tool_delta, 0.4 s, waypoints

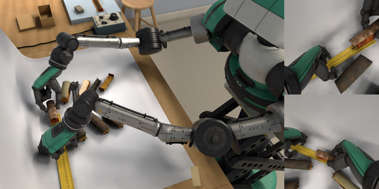R -296 686 601, 17 89 -42, -93 1 -36, 10, tips 15 29 124, 15 65 125, 7 44 66, -10 42 59, -22 41 54. L -243 724 455, 1 100 0, 94 -1 34, 18, tips 16 -24 107, 17 -68 107, 6 -45 64, -10 -42 57, -22 -41 52. Camera 723, 0 72 69, 100 -1 0

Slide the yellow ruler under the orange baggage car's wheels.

R510501505500499500490t500506499i501495499m500500500r500500500l501499500 L514500501499500500485t500497498i501504499m500501500r500501501l501501501
